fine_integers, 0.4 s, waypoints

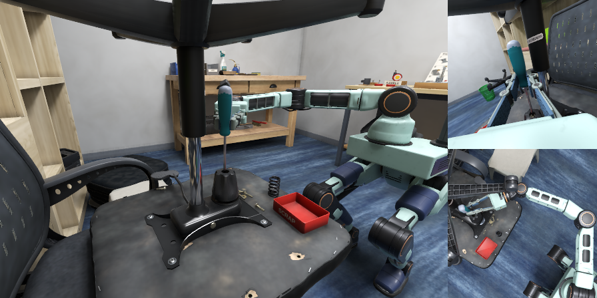R 705 -44 779, 57 82 -1, 82 -57 1, 21. Base. Camera 942 390 886, -45 -83 -33, -88 47 0
70522,-4376,77901,-16424,-8732,-16441,2135,0,0,0

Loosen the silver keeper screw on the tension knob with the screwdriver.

69993,-4028,78089,-19326,-4979,-19748,0,-14,7,1
